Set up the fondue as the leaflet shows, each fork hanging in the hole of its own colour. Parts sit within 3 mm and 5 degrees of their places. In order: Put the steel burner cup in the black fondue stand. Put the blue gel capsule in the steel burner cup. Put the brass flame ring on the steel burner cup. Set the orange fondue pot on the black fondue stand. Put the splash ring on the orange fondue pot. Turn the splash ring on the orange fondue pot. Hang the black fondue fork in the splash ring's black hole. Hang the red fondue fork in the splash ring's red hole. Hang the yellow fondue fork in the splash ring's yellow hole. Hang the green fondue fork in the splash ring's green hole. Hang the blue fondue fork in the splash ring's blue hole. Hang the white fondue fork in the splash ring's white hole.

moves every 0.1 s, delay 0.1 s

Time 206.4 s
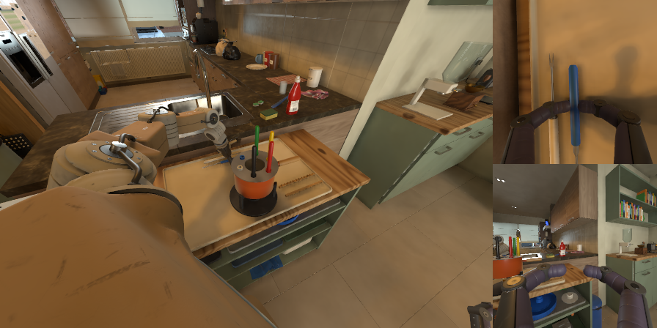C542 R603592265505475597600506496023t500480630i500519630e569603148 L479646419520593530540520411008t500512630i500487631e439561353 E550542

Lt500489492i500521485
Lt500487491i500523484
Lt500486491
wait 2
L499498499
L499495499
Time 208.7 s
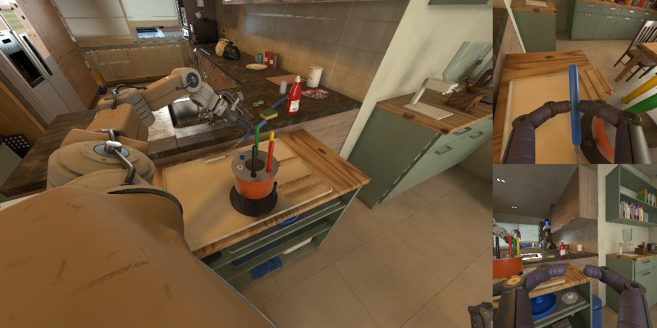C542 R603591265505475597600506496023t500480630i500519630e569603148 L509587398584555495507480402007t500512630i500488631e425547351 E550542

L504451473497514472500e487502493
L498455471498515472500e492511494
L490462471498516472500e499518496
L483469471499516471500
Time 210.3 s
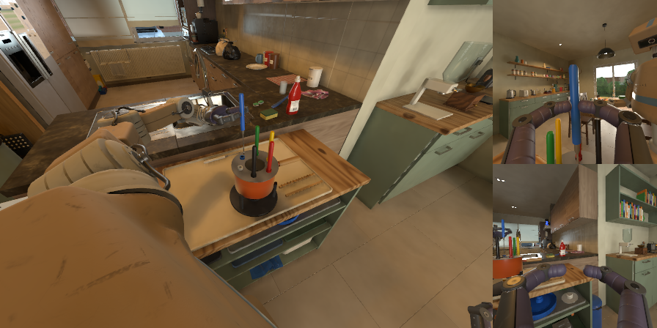C542 R603591265505476597600506496023t500480630i500519630e569603148 L496558370578469445442499418007t500512630i500488631e421559347 E550542

L499501498503501503500
L500502497504501504500
L500502497504500503500
L500500498503500502500
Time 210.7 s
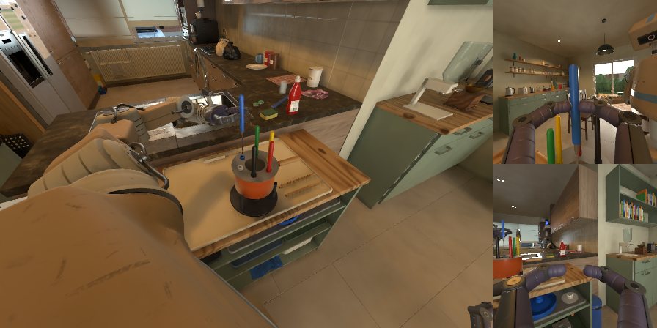C542 R603591265505476597600506496023t500480630i500519630e569603148 L496559370578474443441500419007t500512630i500488631e420557347 E550542

hold
hold
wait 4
L500499497
L500499496
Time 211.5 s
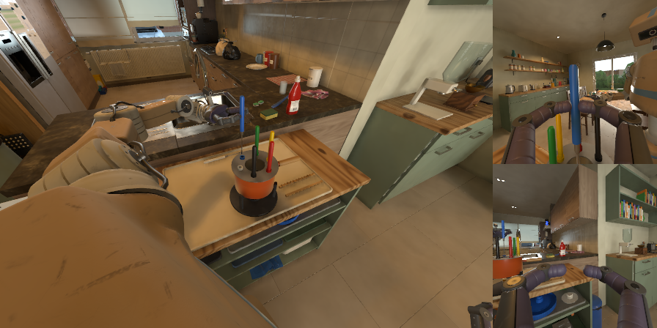C542 R603591265505475597600506496023t500480630i500519630e569603148 L496559370579476443441501419007t500512630i500488631e420555347 E550542

hold
hold
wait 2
L499500498
L498501497
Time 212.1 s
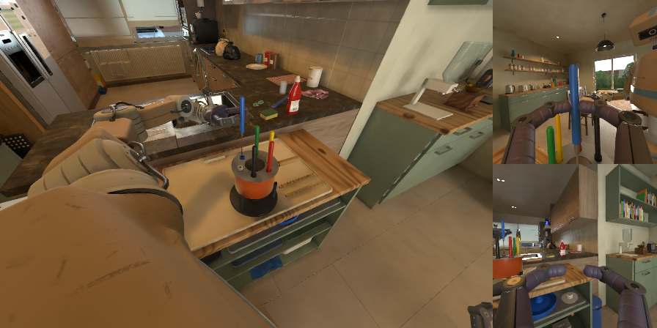C542 R603591265505476597600506496023t500480630i500519630e569603148 L496559370579476443441501419007t500512630i500488631e420556347 E550542

L498502497
L499503497
L500504498
L500503498
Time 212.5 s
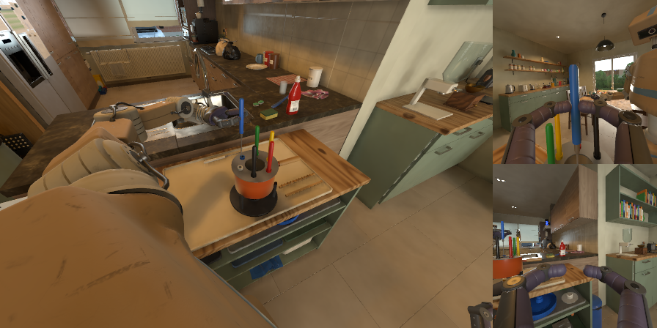C542 R603591265505475597600506496023t500480630i500519630e569603148 L496561369579476443441501419007t500512630i500488631e420556347 E550542

L500498498t500490494i500515491
hold
hold
hold
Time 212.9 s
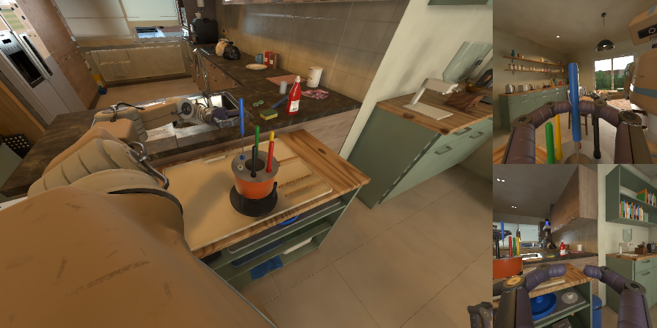C542 R603592265505476597600506496023t500480630i500519630e569603148 L496561369579476443441501419007t500512630i500488631e420556347 E550542

hold
hold
L500495498t500492495i500511493
L500493498
L500492498
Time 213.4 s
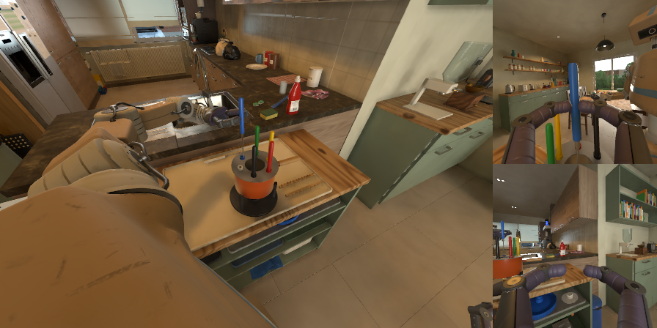C542 R603591265505476597600506496023t500480630i500519630e569603148 L496560369579476443441501419007t500512630i500488631e420556347 E550542

L499493498
hold
hold
L500498498
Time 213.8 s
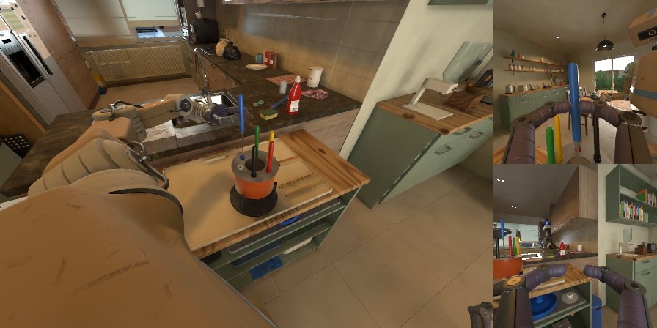C542 R603591265505476597600506496023t500480630i500519630e569603148 L496559370579476443441501419007t500512630i500488631e419555347 E550542

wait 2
L500499498501500502500
L501500498502500503500
L501500498503500504500
L501500498503500504500
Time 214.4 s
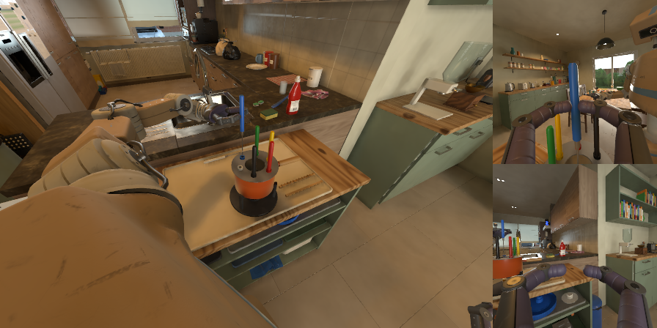C542 R603591265505475597600506496023t500480630i500519630e569603148 L496559370579479442441501419007t500512630i500488631e419554347 E550542

hold
L500499498
hold
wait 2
L500499498
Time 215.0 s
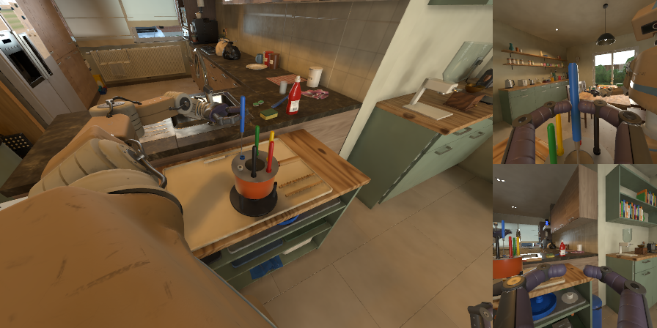C542 R603591265505476597600506496023t500480630i500519630e569603148 L496560370580483442441501419007t500512630i500488631e419553347 E550542

L500500498501500500500
L499502499
L499503499
L500503498
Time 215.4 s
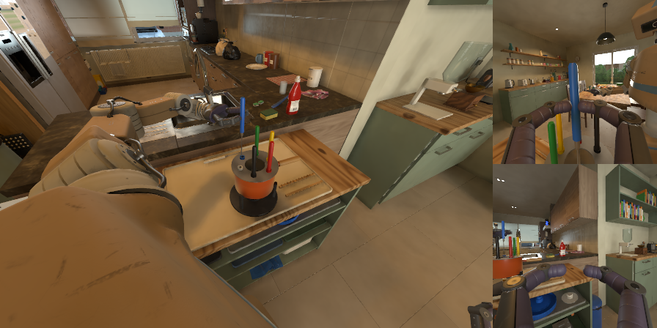C542 R603591265505476597600506496023t500480630i500519630e569603148 L496561370580483442441501419007t500512630i500488631e419553347 E550542

L500503497
L500498498
Lt500491494i500514492
hold
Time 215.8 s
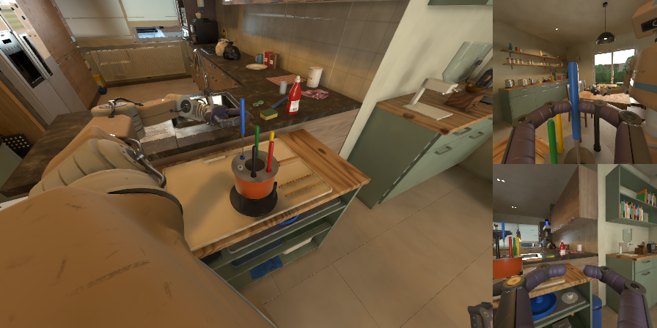C542 R603592265505476597600506496023t500480630i500519630e569603148 L496562370580484442441502419007t500512630i500488631e419553348 E550542

hold
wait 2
Li500513492
L500496497t500492495i500511493
L500494497
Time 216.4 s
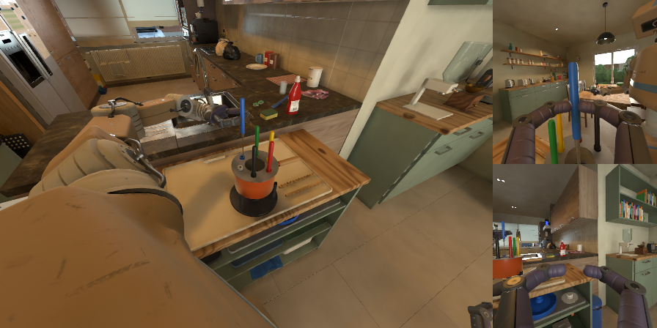C542 R603591265505475597600506496023t500480630i500519630e569603148 L496561370580483442441501419007t500512630i500488631e419553347 E550542

L499493498
L499494498
L500495498
hold
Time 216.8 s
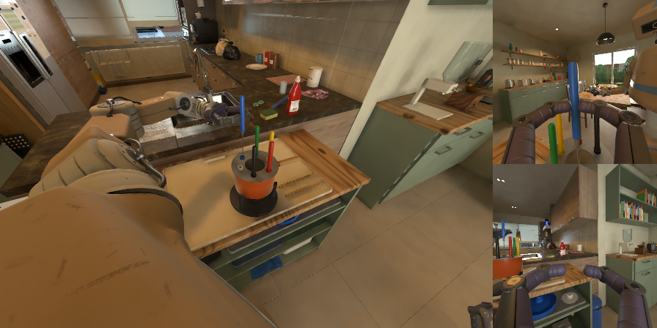C542 R603591265505476597600506496023t500480630i500519630e569603148 L496560370580484442441502419007t500512630i500488631e419552347 E550542

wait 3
L499499498
L498500498
L498501498
L497502498
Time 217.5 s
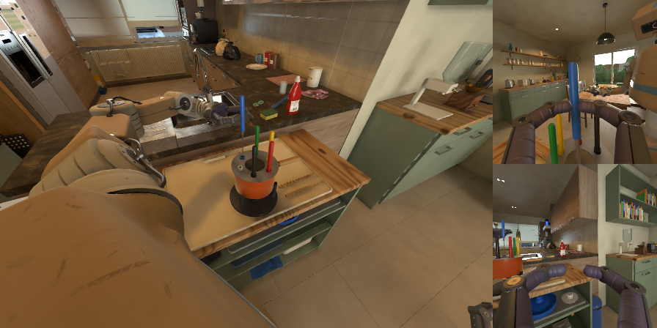C542 R603591265505476597600506496023t500480630i500519630e569603148 L496560370580483442441502419007t500512630i500488631e419552347 E550542

L498502498
L499502498
L500502498
L500503498
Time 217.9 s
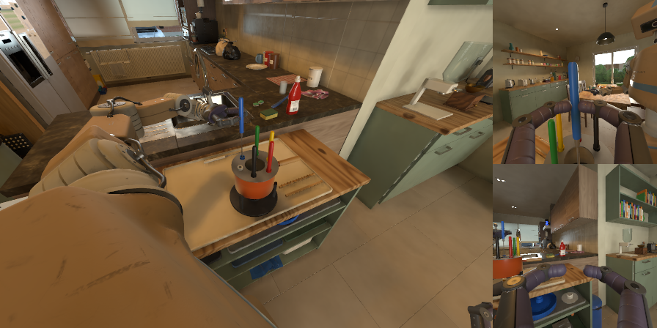C542 R603591265505476597600506496023t500480630i500519630e569603148 L495561370580484442441502419007t500512630i500488631e419553347 E550542

L500503497
L499502497
L499501498
hold
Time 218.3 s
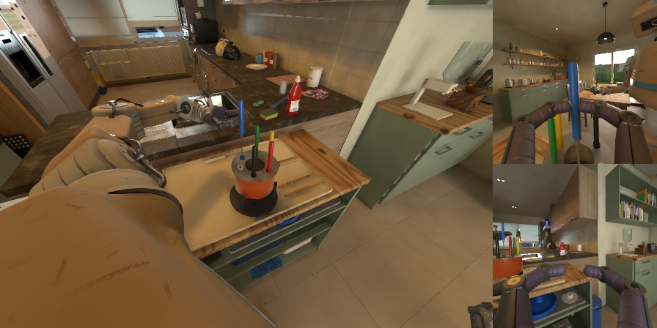C542 R603591265505476597600506496023t500480630i500519630e569603148 L495563370580483442441502419007t500512630i500488631e419553347 E550542

hold
hold
L500498497
hold
hold
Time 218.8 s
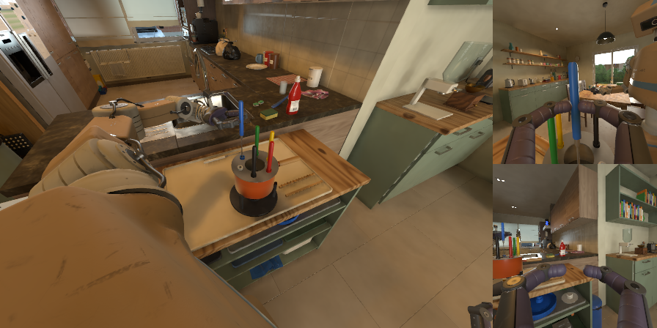C542 R603591265505476597600506496023t500480630i500519630e569603148 L495564370580483442441502419007t500512630i500488631e419553347 E550542

hold
L500503498
L500508498
L500517498
L500524498
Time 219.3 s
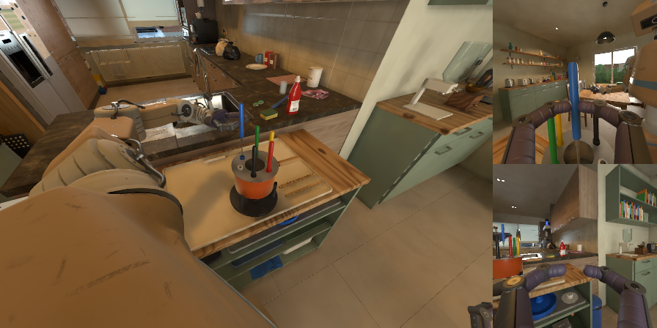C542 R603591265505476597600506496023t500480630i500519630e569603148 L495566370580483442441502419007t500512630i500488631e420554347 E550542

L500528498
L500528498
L500525498
L500520497
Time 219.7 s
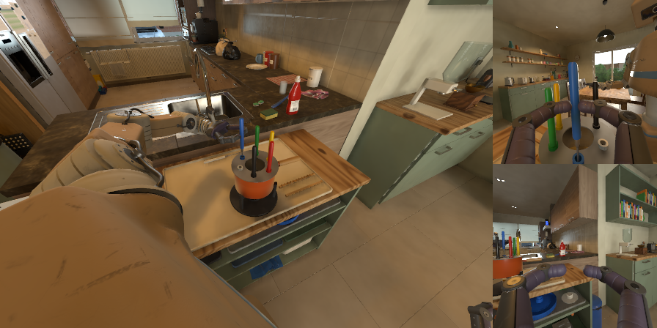C542 R603591265505476597600506496023t500480630i500519630e569603148 L496579370580483442441501419007t500512630i500488631e423559348 E550542

L500515497
L500512498
L500509498
L500504498
